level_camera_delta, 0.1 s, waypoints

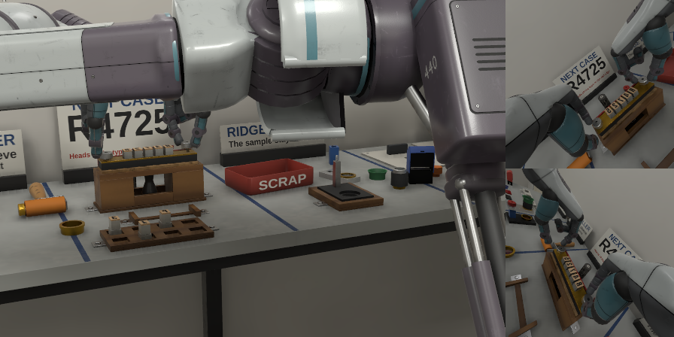R -140 311 1525, -2 100 0, -86 -2 50, 9, tips 22 36 153, 24 76 155, 9 56 79. L -308 306 1440, -1 100 7, 17 7 -98, 12, tips 22 -35 153, 23 -81 155, 8 -54 93. Base. Camera 1240, 0 24 97, 100 1 0

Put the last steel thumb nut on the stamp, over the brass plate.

R500500500500501499491t500508498i501493498m500500500 L500500500500500500501t500500500i500500501m500500500 B500500500
